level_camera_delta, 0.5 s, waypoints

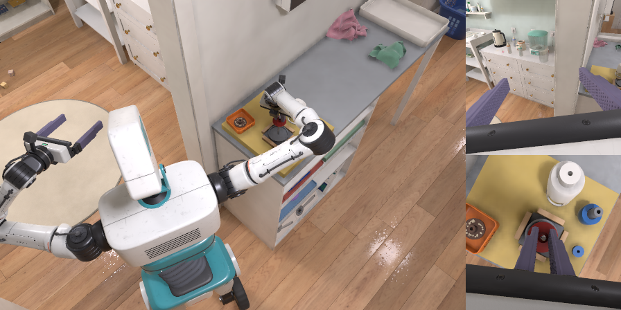R 150 1250 992, 15 94 31, 90 0 -45, 19. L -515 935 741, 31 29 91, 95 -9 -30, 128. Base. Camera 1413, -3 84 54, 100 4 0

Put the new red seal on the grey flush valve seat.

R501583501500500500482 L500500500 B500500500
